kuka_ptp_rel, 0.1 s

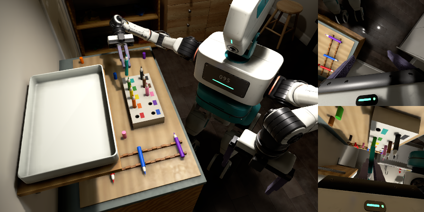R joints 135 130 -96 101 -46 100 116, 265 -463 182, 55 73 -39, -82 57 -9, 17. L joints 141 30 -125 70 -49 101 -150, 492 246 281, 0 0 -100, 0 100 0, 128. Torso joints 234. Base. Camera 865 202 929, -51 -39 -77, -61 79 0

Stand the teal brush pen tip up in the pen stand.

R: PTP_REL {A1 -1.30, A2 0.91, A3 -1.52, A4 -1.20, A5 0.23, A6 -0.53, A7 -1.81}
R: GRIP(0.0)
